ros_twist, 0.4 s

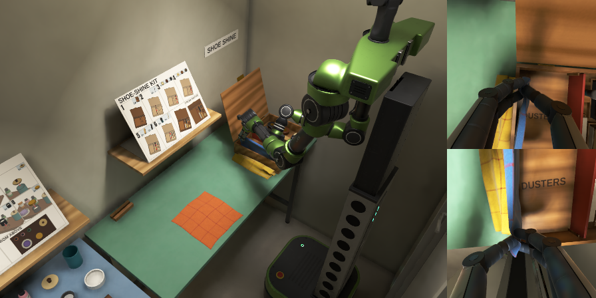R 409 -65 969, 3 0 -100, 2 -100 0, 0, tips 0 -14 142, 12 -4 144, -12 -1 142. L 603 -55 971, 34 1 -94, 2 -100 0, 0, tips 0 8 146, 12 -4 148, -12 -3 147. Base. Camera -289 1229 2240, 47 -59 -66, -78 -63 0

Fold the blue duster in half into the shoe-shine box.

right_twist: {linear: {x: 0.000, y: -0.040, z: -0.031}, angular: {x: 0.05, y: 0.08, z: 0.00}}
right_gripper: {position: 0.000}
right_thumb: {thumb_x: 0.000, thumb_y: 0.000, thumb_z: 0.000}
right_index: {index_x: 0.000, index_y: 0.000, index_z: 0.000}
right_middle: {middle_x: 0.000, middle_y: 0.000, middle_z: 0.000}
left_twist: {linear: {x: 0.001, y: -0.041, z: -0.031}, angular: {x: 0.03, y: 0.00, z: 0.00}}
left_gripper: {position: 0.000}
left_thumb: {thumb_x: 0.000, thumb_y: 0.000, thumb_z: 0.000}
left_index: {index_x: 0.000, index_y: 0.000, index_z: 0.000}
left_middle: {middle_x: 0.000, middle_y: 0.000, middle_z: 0.000}
cmd_vel: {linear: {x: 0.000, y: 0.000}, angular: {z: 0.000}}
